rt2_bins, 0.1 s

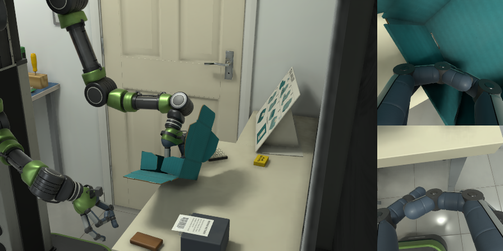R 468 -259 769, 66 -2 -75, -3 -100 0, 16, tips 0 -29 144, 12 -22 98, -12 31 146. L 568 99 815, 31 -19 -93, -58 -81 -3, 0, tips 0 6 139, 12 19 100, -12 -10 148. Base. Camera 1026 -1196 1563, -29 88 -39, 95 32 1

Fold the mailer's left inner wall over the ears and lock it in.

0 128 128 128 128 128 128 223 128 128 128 128 128 128 128 128 128 128 127 128 128 128 128 255 128 128 128 128 127 127 128 128 128 128 128 128
